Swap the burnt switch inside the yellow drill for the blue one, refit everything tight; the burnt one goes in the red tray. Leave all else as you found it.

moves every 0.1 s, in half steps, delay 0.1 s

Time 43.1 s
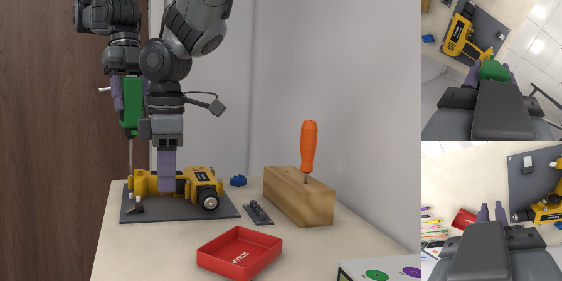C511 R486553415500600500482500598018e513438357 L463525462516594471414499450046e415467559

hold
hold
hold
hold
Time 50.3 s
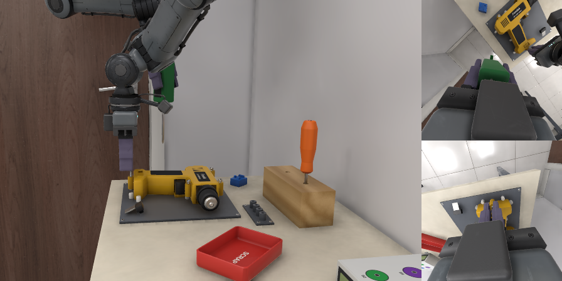C511 R459558464500600500483500599008e501465403 L477516510524595478436499423046e395454566

R538482484500524500500
R574494467500546500500
R592500458500556500500
R593500460500556500500
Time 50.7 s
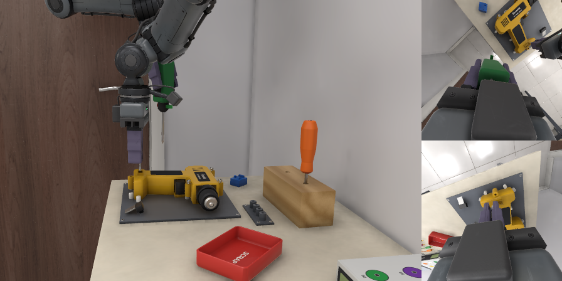C511 R467554460500600500501500600008e503463395 L477516510524595478436499423046e394454566

R591500462500556500500
R593500462500556500500
R593500460500556498500
R591500460500556498500e509478456
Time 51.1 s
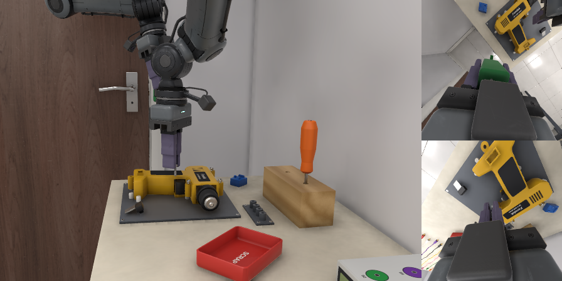C511 R488553452499600500543500590008e506459381 L477516510524595478436499423046e394454566

R589500461500558500500
R593500460500558500500
R591500460500556500500
R591502460500556500500
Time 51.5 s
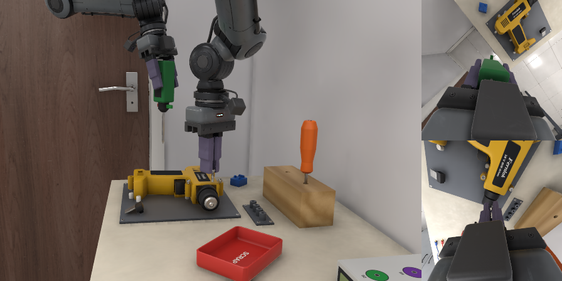C511 R508553443500600500578500563008e507455373 L477516510524595478436499423046e394454566

R589504461500558500500
R583510464500556498500
R559530476500538498500
R532546486500516500500
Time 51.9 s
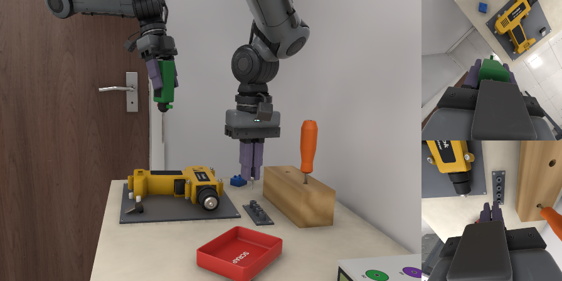C511 R527555434500600500597500524008e507453369 L477516509524595478436499423046e394454566

R512532496
R504510499
hold
hold
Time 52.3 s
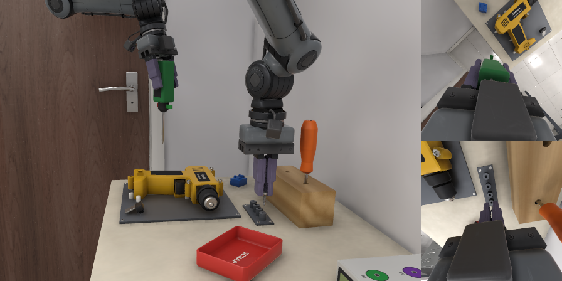C511 R532561433500600500598500517008e507454371 L477516510524595478436499423046e394454566

hold
R496510501500502500500
R494518501
R494514503
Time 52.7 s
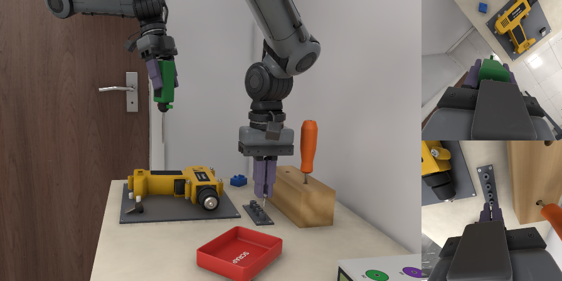C511 R531562432500600500599500517008e506455372 L477516510524595478436499423046e394454566

hold
R502504500
R500508500
R500510502
